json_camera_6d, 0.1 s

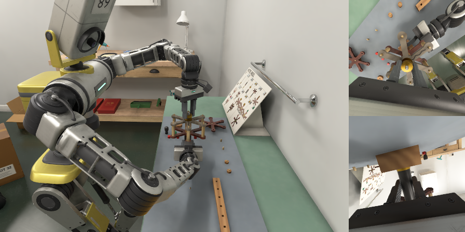R 58 118 985, 3 -31 95, -100 -2 3, 29. L 58 -7 925, 0 90 44, -82 25 -51, 29. Base. Camera 1386, 0 -90 -44
{"right": {"position": [0.058, 0.118, 0.985], "rotation": [-0.006, 0.951, 0.309, -0.999, -0.016, 0.031], "gripper": 0.029}, "left": {"position": [0.058, -0.007, 0.925], "rotation": [0.573, 0.365, -0.733, -0.819, 0.253, -0.515], "gripper": 0.029}, "base": [0.000, 0.000, 0.000]}

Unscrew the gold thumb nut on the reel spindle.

{"right": {"position": [0.058, 0.118, 0.985], "rotation": [-0.004, 0.951, 0.309, -0.999, -0.014, 0.030], "gripper": 0.000}, "left": {"position": [0.059, -0.007, 0.925], "rotation": [0.719, 0.310, -0.622, -0.695, 0.318, -0.645], "gripper": 0.000}, "base": [0.000, 0.000, 0.000]}
